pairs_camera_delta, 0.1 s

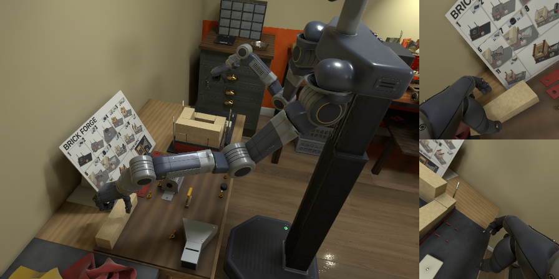R 36 -270 1446, -8 80 59, -98 -19 12, 64, tips 15 7 125, 24 86 125, 6 86 125, -10 40 66, -21 39 59. L -310 223 909, -8 80 59, 98 18 -12, 70, tips 15 -4 124, 24 -90 125, 7 -90 125, -10 -40 66, -22 -39 60. Base. Camera 832, 8 -80 -59

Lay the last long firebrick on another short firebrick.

R: position x=+0 y=-1 z=+0 grip=+1 thumb thumb_x=+0 thumb_y=+0 thumb_z=+0 index index_x=+0 index_y=+0 index_z=+0 middle middle_x=+0 middle_y=+0 middle_z=+0 ring ring_x=+0 ring_y=+0 ring_z=+0 little little_x=+0 little_y=+0 little_z=-1 | L: position x=+0 y=+1 z=+1 grip=+1 thumb thumb_x=+0 thumb_y=+0 thumb_z=+0 index index_x=+0 index_y=+0 index_z=+0 middle middle_x=+0 middle_y=+0 middle_z=+0 ring ring_x=+0 ring_y=+0 ring_z=+0 little little_x=+0 little_y=+0 little_z=+0 | base forward=+0 left=+0 turn_left=+0.0
